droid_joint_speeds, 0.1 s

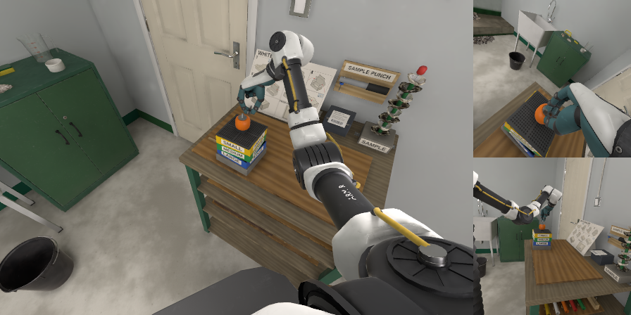R joints 51 25 75 55 -104 -36, 582 -313 264, -7 11 -99, 69 72 3, 8, tips 16 34 124, 23 55 125, 7 57 125, -11 43 56, -22 42 51. Torso joints 445. Base. Head -24 49. Camera 65 -36 694, 60 -26 -76, -41 -91 0

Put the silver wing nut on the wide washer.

[0.10, -0.07, -0.16, -0.08, 0.01, -0.02, 1.00, 0.005, 0.013, 0.000, 0.000, -0.016, -0.007, 0.000, 0.000, 0.000, 0.000, 0.000, 0.000, 0.000, 0.000, 0.000, 0.000, 0.000, 0.000, 0.00, 0.00, 0.00]
